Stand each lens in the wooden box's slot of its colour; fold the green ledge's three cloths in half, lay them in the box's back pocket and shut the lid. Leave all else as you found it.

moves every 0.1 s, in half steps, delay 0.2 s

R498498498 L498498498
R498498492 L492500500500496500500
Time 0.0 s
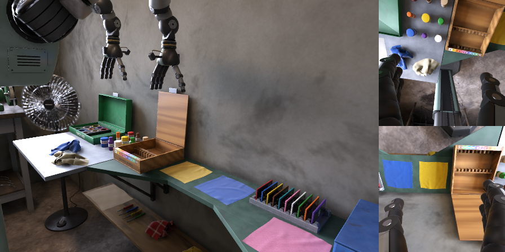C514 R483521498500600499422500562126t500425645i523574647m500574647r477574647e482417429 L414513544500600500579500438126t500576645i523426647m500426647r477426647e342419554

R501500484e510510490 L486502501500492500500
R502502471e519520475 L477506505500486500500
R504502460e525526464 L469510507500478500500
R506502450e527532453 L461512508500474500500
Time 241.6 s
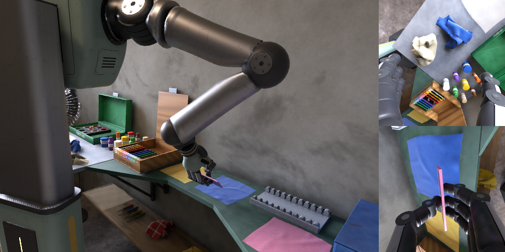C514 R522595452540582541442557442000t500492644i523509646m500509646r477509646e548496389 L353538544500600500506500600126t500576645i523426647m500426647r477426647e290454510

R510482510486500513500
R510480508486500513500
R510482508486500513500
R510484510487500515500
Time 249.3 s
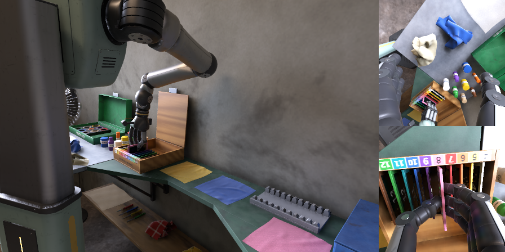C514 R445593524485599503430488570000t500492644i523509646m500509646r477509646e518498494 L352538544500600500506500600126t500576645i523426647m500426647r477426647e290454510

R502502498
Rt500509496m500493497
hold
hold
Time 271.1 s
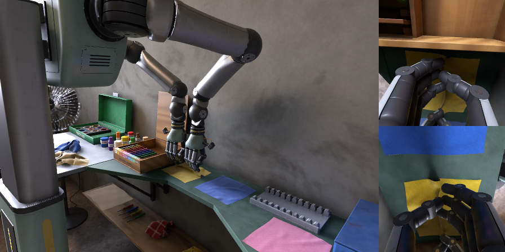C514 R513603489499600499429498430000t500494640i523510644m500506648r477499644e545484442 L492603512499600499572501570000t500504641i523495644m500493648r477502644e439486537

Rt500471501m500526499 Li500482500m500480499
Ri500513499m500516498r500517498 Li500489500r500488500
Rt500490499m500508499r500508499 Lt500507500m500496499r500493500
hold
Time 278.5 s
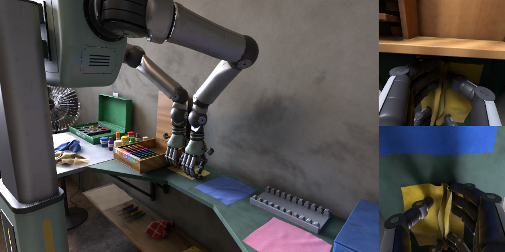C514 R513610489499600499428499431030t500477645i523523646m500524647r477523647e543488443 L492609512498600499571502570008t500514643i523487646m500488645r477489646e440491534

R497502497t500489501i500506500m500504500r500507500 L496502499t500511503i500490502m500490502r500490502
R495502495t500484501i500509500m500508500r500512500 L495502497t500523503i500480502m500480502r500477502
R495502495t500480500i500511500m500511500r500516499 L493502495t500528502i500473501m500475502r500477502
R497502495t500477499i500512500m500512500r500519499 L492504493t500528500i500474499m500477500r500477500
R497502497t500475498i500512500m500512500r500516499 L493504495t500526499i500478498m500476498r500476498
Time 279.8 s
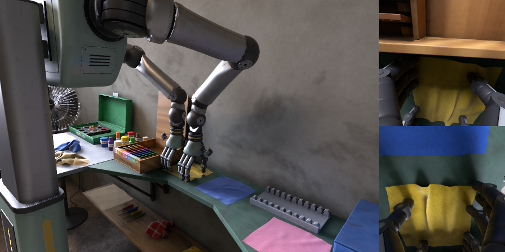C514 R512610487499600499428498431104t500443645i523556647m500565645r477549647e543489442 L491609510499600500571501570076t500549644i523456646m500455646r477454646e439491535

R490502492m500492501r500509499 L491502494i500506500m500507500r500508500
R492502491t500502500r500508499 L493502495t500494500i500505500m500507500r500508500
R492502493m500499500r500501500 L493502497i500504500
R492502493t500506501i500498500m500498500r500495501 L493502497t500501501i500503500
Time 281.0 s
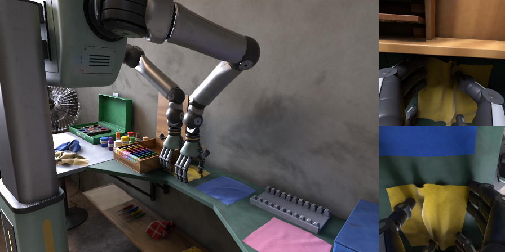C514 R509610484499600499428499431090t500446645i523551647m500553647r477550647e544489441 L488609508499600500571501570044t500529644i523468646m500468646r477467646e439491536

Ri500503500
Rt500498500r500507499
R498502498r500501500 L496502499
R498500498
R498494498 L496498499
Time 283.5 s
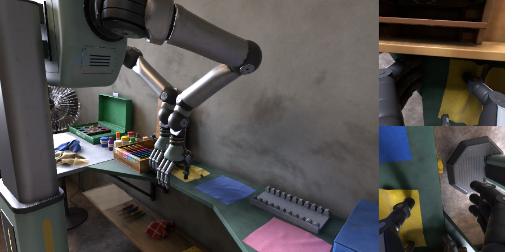C514 R493609469496600496428495431093t500444645i523554647m500554647r477555646e544492438 L479609499496600496571506570067t500543644i523458646m500458646r477458646e436492538

hold
L498500500
R498500498 L498502500
hold
R498500500 Lt500501501
R498500500
hold
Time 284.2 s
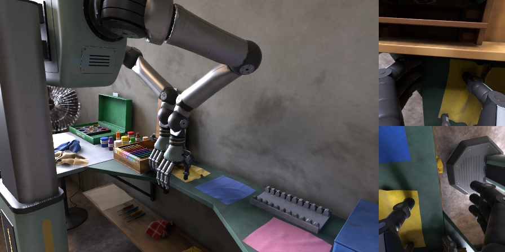C514 R493609468496600496428495431093t500444645i523554647m500554647r477555646e544493438 L479609499496600496571506570068t500544645i523458646m500458646r477458646e436492538

R498500500
hold
R498500498
R495500497 L493504497
R493500495 L491502494
R492500493 L490502492t500501500
R492500493 L490502490
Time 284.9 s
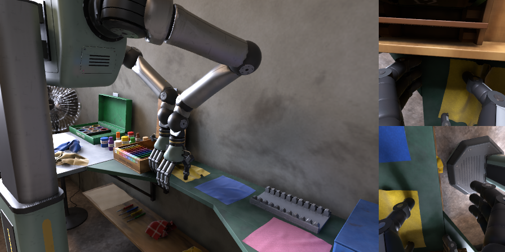C514 R493609468497600496428495431093t500444645i523554647m500554647r477555646e544493438 L479609498496600496571505570068t500544645i523458646m500458646r477458646e436492538

R492500493 L488502490
R492500493 L488502490t500496499
R492500493 L488502490
R493500495t500502500 L488502490t500494499
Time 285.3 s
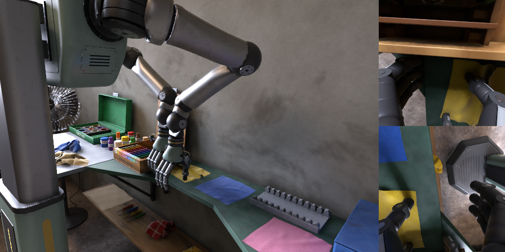C514 R492609467497600496428495431094t500443645i523554647m500554647r477555646e544493438 L477609497496600496571505570072t500548645i523458646m500458646r477458646e436492538

R493500495t500503500 L488502490t500494500
R493500495 L488502490t500494500
R494500493t500503501 L488502490
R492500493t500503501 L488502490t500494500
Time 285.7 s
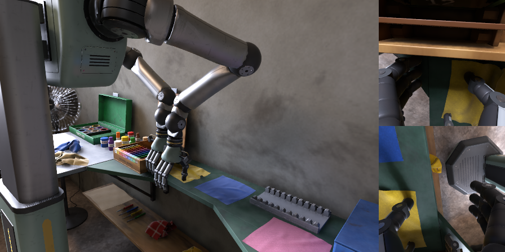C514 R491609466497600496428495431094t500443645i523554647m500554647r477555646e544494438 L476609495496600496571505570070t500546644i523458646m500458646r477458646e435493538

R492500493 L488502490
R492500493t500504501 L488502490t500493500
R492500493 L488502490t500493501
R492500493t500505501 L488502490
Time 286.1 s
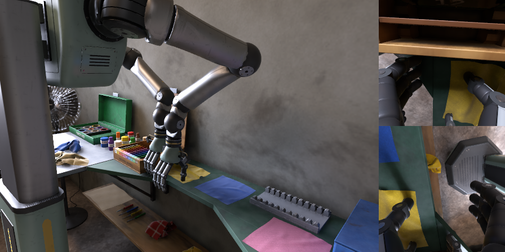C514 R490609465497600497428495431094t500442645i523554647m500554647r477555646e544494438 L474609494496600496571505570069t500545644i523458646m500458646r477458646e435493539

R492500493 L486502491
R492500493t500505500 L486502491
R492500493 L486502491
R492500493 L488504490
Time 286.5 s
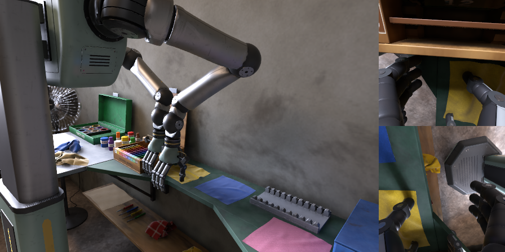C514 R489609464497600497428495431093t500444645i523554647m500554647r477555646e544495437 L473609492497600496571505570068t500544645i523458646m500458646r477458646e435493539

R493500495 L488502490
R493500495 L485502489
R492500493t500502500 L486502491
R493500495 L488502492
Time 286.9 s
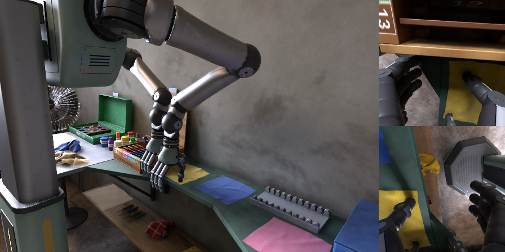C514 R488609463497600496428495431091t500446645i523554647m500554647r477555646e544495437 L471609491497600496571505570067t500543645i523458646m500458646r477458646e435494539

R495500497t500501500 L491502494
hold
Lt500496499
hold
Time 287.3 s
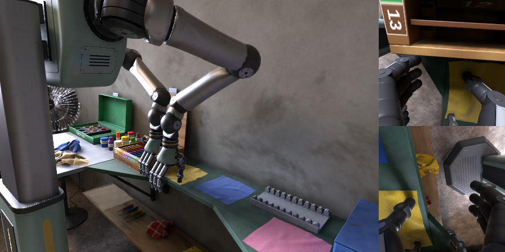C514 R487609462497600496428495431091t500445645i523554647m500554647r477555646e544495437 L470609490496600496571505570067t500543645i523458646m500458646r477458646e434494539

Rt500503500i500498500m500497500r500497500 Lt500499499i500503500m500503500r500503500
R498496498500498500500t500506500i500494500m500494500r500493500 L496498499t500501500i500506500m500506500r500506500
R498490498t500509500i500491500m500491500r500490500 L496494499i500509500m500509500r500509500
R498484500502498500500t500510500i500489500m500489500r500489500 L496488499502498500500i500511500m500511500r500511500
R498480502503496497500t500508500i500489500m500488500r500488500 L498484498502498498500i500512500m500512500r500512500
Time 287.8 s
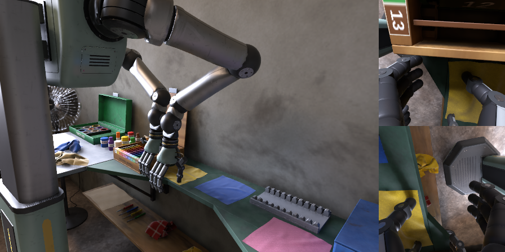C514 R487609462497600496429495430085t500448645i523551647m500551647r477551646e544495437 L470608489496600496571506570063t500543645i523462646m500462646r477462646e434494539

R503480503503496497500t500506500i500488500m500488500r500488500 L500482500502498498500t500499500i500503500m500503500r500503500
R506480507502496498500t500505500i500488500m500488500r500488500 L501480504503496497500t500492500
R511488512t500506500i500488500m500488500r500488500 L506484507t500498500i500501500m500501500r500501500
R514496517t500508500i500488500m500488500r500488500 L511492512t500495500i500504500m500505500r500505500
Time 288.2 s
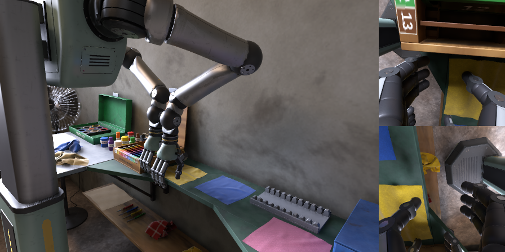C514 R488605463498600498431498428064t500456645i523538647m500537647r477537646e545493437 L470605489497600497570504571054t500543645i523471646m500471646r477471646e434493539

R516500519t500510500i500495500m500495500r500495500 L511498514t500494500m500505500r500505500
R516498519t500512500i500495500m500495500r500495500 L513498514t500491500i500504500m500505500r500505500
R516498517t500512500i500496500m500497500r500497500 L513498514t500489500i500503500
R516498517t500502500i500497500m500498500r500498500 L513500514t500497500i500501500m500501500r500501500
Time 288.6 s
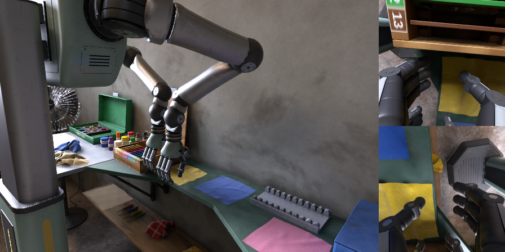C514 R491604467498600498431497428045t500464645i523527647m500526647r477526646e545491437 L472604492498600498569503572045t500537645i523474646m500474646r477474646e434491540

R516498517t500501500i500499500r500501500 L511500514t500494498i500504499m500504499r500504499
R516500519t500502500i500499500m500499500r500499500 L511498514t500498500i500501500m500501500r500501500
R516500517t500502500r500499500 L513500514t500495500
R516498517t500508498i500496499m500496499r500496499 L513500514m500499501
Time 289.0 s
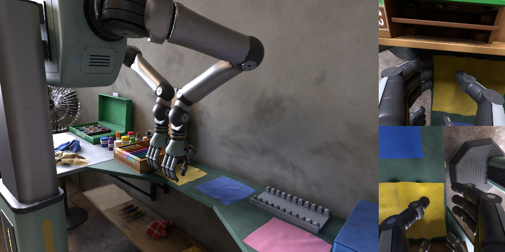C514 R495604471498600498431498428037t500470645i523524647m500524647r477524646e546490437 L476604495498600498570503572035t500530644i523477646m500477646r477477646e435490540

R516498517t500502500i500499500m500499500r500499500 L513498514t500499500
R516498517e499490506 L513498514t500494498i500504499m500503499r500503499
R516498517t500505499i500498500m500498500r500498500 L511500514t500499500i500500501m500499500r500499500
R516500519t500501500i500501500m500501500r500501500 L511500514t500497500i500501500m500501500r500501500
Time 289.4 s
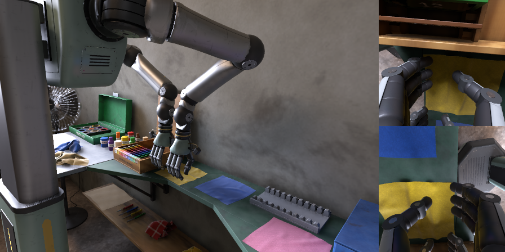C514 R499604475498600498431497428030t500474644i523522646m500522646r477522646e546489437 L479604498498600498570503572032t500527645i523477646m500477647r477477646e435490540

R514500517 L513500514t500501501i500498501m500498501r500498501
R514498517 L513498514t500500501i500499500m500499500
R516498517 L513498514
R516498517 L513500514
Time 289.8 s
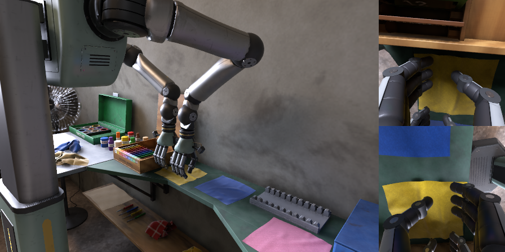C514 R503604479498600498431498428029t500476644i523522647m500523646r477523646e546487438 L482604502498600498570503572030t500525644i523478646m500477647r477477646e436490539

R516500519 L511502514
R514502517 L509506512
R511510512 L506512507
R506516507 L500516502
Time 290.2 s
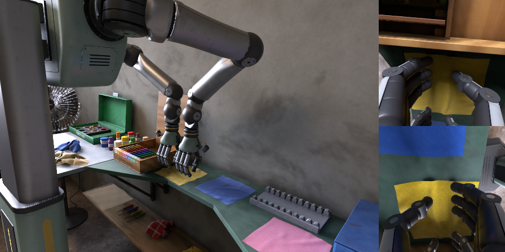C514 R507605483498600498431498428030t500476644i523523647m500523646r477523646e545487439 L485605505498600498570503572030t500525645i523477647m500477646r477477647e436489538

R500516502 L498516500
R498514500 L498512498
R498510498 L498508498
R498506498 L498504500
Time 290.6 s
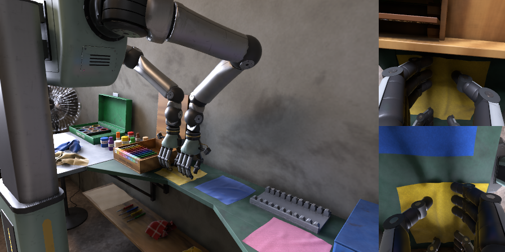C514 R509608484498600498431498428030t500476644i523523647m500523646r477523646e544489440 L486608505498600498570503572030t500525645i523477647m500477646r477477647e437492537

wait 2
Lt500501500
R498500500
L496504499
R498502498
hold
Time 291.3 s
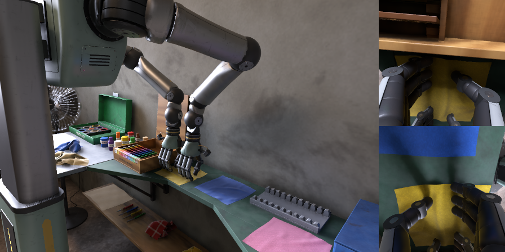C514 R509610484498600498431498428030t500476644i523523647m500523646r477523646e544490440 L486609506498600498570503572030t500524645i523477647m500477646r477477647e437492537

L496504499500500500500
Rt500500501 Lt500501501
hold
R498502498t500499501 Lt500502501
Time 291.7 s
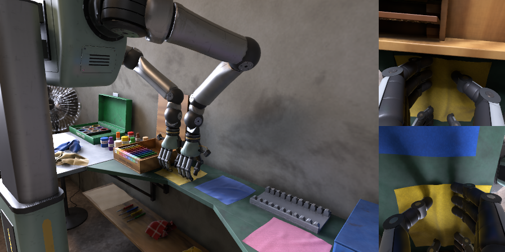C514 R509610484499600499431498428030t500475644i523523646m500523646r477523646e544490440 L486609505498600499570502572030t500524644i523477647m500477646r477477647e437492537

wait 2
Rt500502500i500498500m500498500r500499500 Lt500499501i500502500m500502500r500503500
Rt500505500i500495500m500496500r500496500 Lt500496500i500505500m500505500r500505500
Lr500505500
Ri500495500m500496500r500496500 Lt500495500i500505500m500505500r500505500
Rt500505500i500495500m500496500r500496500 L496504499i500505500m500505500r500505500
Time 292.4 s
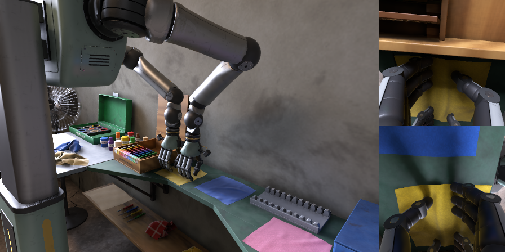C514 R509610484499600499431498428028t500476645i523522646m500522646r477522646e544490440 L486609506499600499570502572028t500524645i523478647m500478646r477479647e437492537

R495502497t500505500i500495500m500496500r500496500 Lt500501500i500505500m500505500r500505500
Rt500501500i500495500m500496500r500496500 Lt500501500i500505500m500505500r500505500
Ri500495500m500496500r500496500 Li500505500m500505500r500506500
Ri500495500m500496500r500496500 Li500505500m500505500r500506500
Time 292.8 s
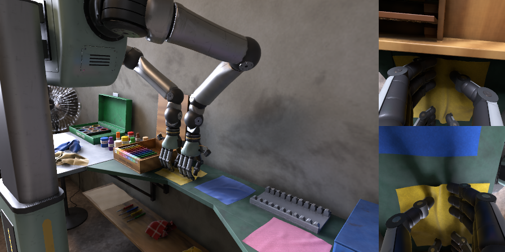C514 R509609485499600499431499428021t500478645i523516647m500517646r477518646e544490440 L487609506499600499570501572020t500522645i523484647m500484646r477484647e437492537

Ri500495500m500496500r500496500 Li500505500m500505500r500506499
Ri500495500m500496500r500496500 Li500505500m500505500r500507499
Ri500495500m500496500r500496500 Lt500500501i500505500m500505500r500502499
Ri500495500m500495500r500496500 Lt500501500i500505500m500505500r500499500
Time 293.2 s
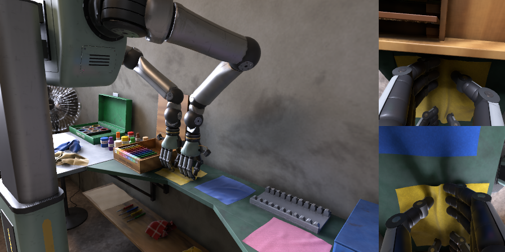C514 R509609485499600499431499428018t500477645i523511647m500513646r477513646e544490440 L486609506499600499570502572017t500524645i523490647m500489647r477488647e437492537

Ri500495500m500495500r500496500 Li500506500m500505500
Ri500494499m500495500r500496500 Li500506500m500505500
Rm500495500r500496500 Li500504499m500503500r500501500
Rm500495500r500496500 Lt500493499i500503498m500502499r500504499
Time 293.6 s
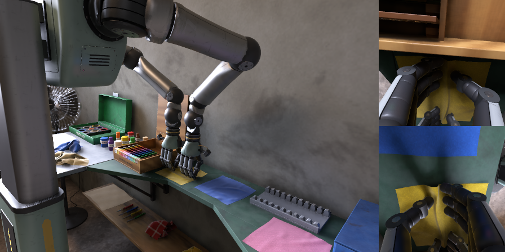C514 R509609485499600499431499428013t500477645i523505647m500508647r477509646e544490440 L486609506498600499570502572011t500524645i523494647m500495647r477491647e437492537

Ri500498500m500495500r500496500 Lt500487496i500506496m500504497r500507497
Rr500496500 Lt500484495i500507496m500506496r500508497
Rr500496500
Rt500506498i500499499m500498499r500499499 Li500504499r500504499
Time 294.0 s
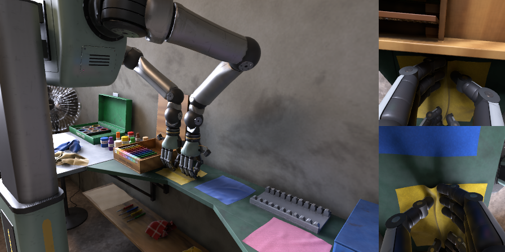C514 R509609485499600499431498428008t500477645i523501646m500503647r477505646e544490440 L487609506498600499569502572005t500522644i523498646m500499646r477493646e437492537

Rt500512496i500496498m500495498r500497498 Lt500492497m500505498
Rt500517494i500493497m500493497r500495497 Li500502500m500506498r500502500
Rm500494497 Lt500492497
Rr500496498
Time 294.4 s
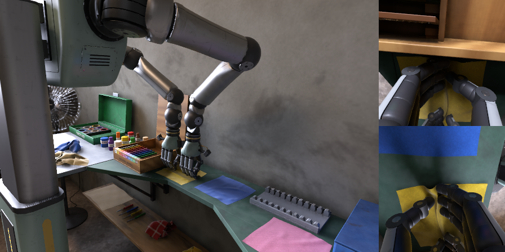C514 R509610485499600499431498428001t500481644i523499646m500500646r477501645e544490440 L486609506498600499570502572000t500515642i523503643m500499645r477499644e437493537

Rm500493497 Li500501500m500507498
Rt500512496 Lt500492497i500501500r500501500
Ri500499500r500499500
Lt500491497i500501500
Rr500499500 Li500501500m500507497
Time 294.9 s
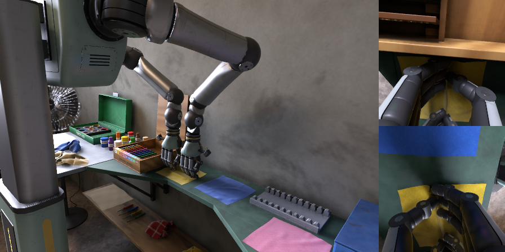C514 R509610485499600499431498428000t500485644i523493643m500501646r477496643e544490440 L486609506498600498570502572000t500515642i523505643m500499646r477501644e437493537

Rt500512495m500491496r500498500 Lr500501500
Li500501500m500508497
Lt500490497i500501500
hold
Li500501500r500501500
Lt500490496
Lr500502500
hold
Lt500490496
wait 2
R497494497 L495496497500500498500
